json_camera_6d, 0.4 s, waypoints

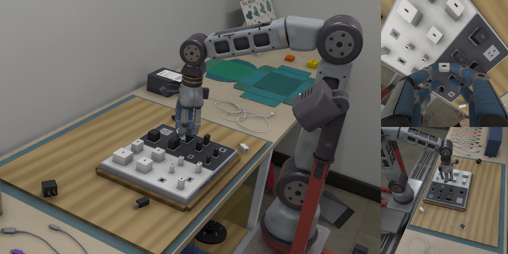R -13 7 1437, -11 88 47, -22 -48 85, 19, tips 19 -18 147, 18 18 146, -18 17 147, -18 -17 146. Base. Camera 789, 11 -89 -45
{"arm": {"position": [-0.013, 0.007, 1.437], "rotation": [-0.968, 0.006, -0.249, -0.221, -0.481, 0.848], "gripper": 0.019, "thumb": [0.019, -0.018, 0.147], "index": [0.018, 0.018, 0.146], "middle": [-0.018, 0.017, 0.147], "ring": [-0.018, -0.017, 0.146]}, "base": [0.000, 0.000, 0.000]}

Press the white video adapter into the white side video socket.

{"arm": {"position": [0.007, 0.066, 1.363], "rotation": [-0.911, -0.406, 0.077, 0.266, -0.433, 0.861], "gripper": 0.004, "thumb": [0.018, -0.013, 0.146], "index": [0.018, 0.011, 0.144], "middle": [-0.018, 0.017, 0.147], "ring": [-0.018, -0.017, 0.146]}, "base": [0.000, 0.000, 0.000]}
